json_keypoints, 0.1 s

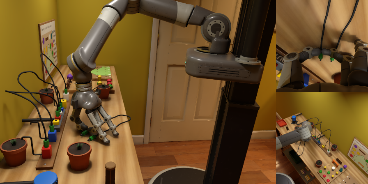R 513 327 8, -8 2 -100, -96 25 9, 0, tips 0 -15 157, 30 107 170, 0 8 159, -30 106 172. Camera 190 1060 481, 17 -92 -35, -98 -20 6
{"arm": {"points": [522.9, 324.2, 127.3, 522.6, 324.5, 6.9, 502.9, 329.5, 8.6], "thumb": [0.0, -15.4, 157.3], "index": [30.3, 107.2, 170.1], "middle": [0.0, 8.3, 159.4], "ring": [-30.3, 106.0, 171.6]}}

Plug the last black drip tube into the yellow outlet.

{"arm": {"points": [523.0, 324.3, 146.1, 522.5, 324.7, 25.7, 503.2, 329.6, 27.4], "thumb": [0.0, -9.4, 154.3], "index": [30.3, 104.0, 172.1], "middle": [0.0, -0.7, 154.4], "ring": [-30.3, 113.0, 166.6]}}
